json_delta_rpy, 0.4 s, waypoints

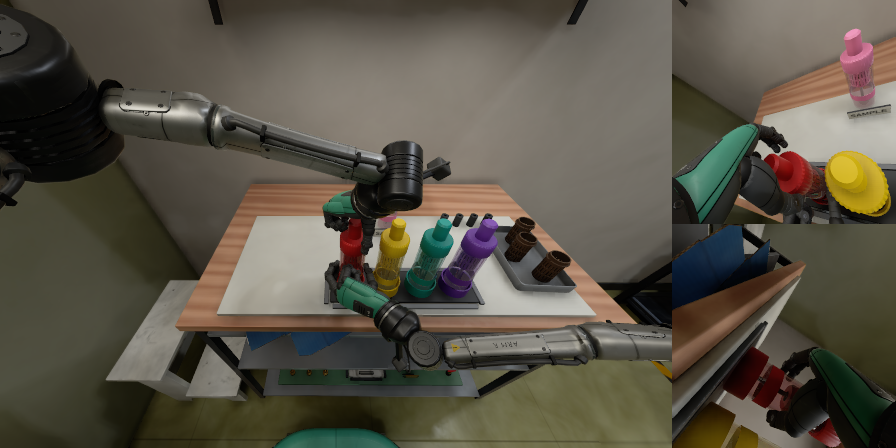R 438 -37 97, 99 0 -12, 0 100 -1, 50, tips 16 15 125, 24 79 125, 6 79 125, -10 43 56, -22 41 51. L 447 -34 195, 1 0 -100, -86 -51 -1, 69, tips 15 -4 125, 24 -89 125, 6 -89 125, -10 -40 66, -21 -39 60. Base. Head 0 38. Camera 117 0 522, 75 0 -67, 0 -100 0

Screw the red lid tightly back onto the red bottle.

{"right": {"position": {"x": 0.2, "y": -0.1, "z": -0.4}, "rotation": {"roll": 0.1, "pitch": 0.0, "yaw": 0.0}, "grip": 0.37, "thumb": {"thumb_x": 4.6, "thumb_y": 42.9, "thumb_z": -14.2}, "index": {"index_x": -2.0, "index_y": -23.9, "index_z": -5.0}, "middle": {"middle_x": -0.6, "middle_y": -23.8, "middle_z": -7.9}, "ring": {"ring_x": -0.1, "ring_y": -0.5, "ring_z": 0.4}, "little": {"little_x": 0.5, "little_y": -0.4, "little_z": 0.7}}, "left": {"position": {"x": -1.1, "y": -3.0, "z": -0.3}, "rotation": {"roll": 0.3, "pitch": 0.6, "yaw": 29.9}, "grip": 0.61, "thumb": {"thumb_x": 0.0, "thumb_y": -5.5, "thumb_z": 0.0}, "index": {"index_x": 0.0, "index_y": 7.3, "index_z": 0.0}, "middle": {"middle_x": 0.0, "middle_y": 7.2, "middle_z": 0.0}, "ring": {"ring_x": 0.0, "ring_y": 0.0, "ring_z": 0.2}, "little": {"little_x": 0.2, "little_y": -0.4, "little_z": -0.5}}, "base": {"forward": 0.0, "left": 0.1, "turn_left": 0.0}}
